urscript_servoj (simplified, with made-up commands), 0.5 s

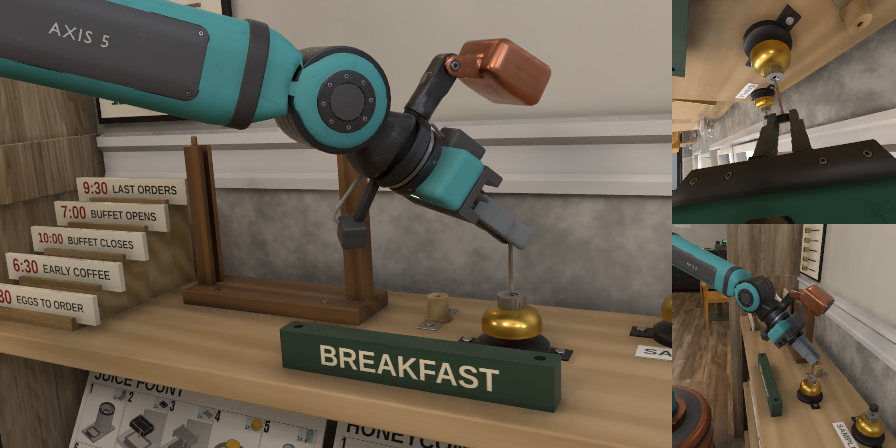R joints 25 -4 111 3 21 -2, 721 -297 980, 72 -31 -62, 41 91 2, 16. Camera 151 -645 1129, 68 70 -20, 71 -71 -7
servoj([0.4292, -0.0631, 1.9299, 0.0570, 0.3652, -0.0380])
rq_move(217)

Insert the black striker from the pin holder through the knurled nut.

servoj([0.4281, -0.0585, 1.9435, 0.0578, 0.3467, -0.0385])
rq_move(255)
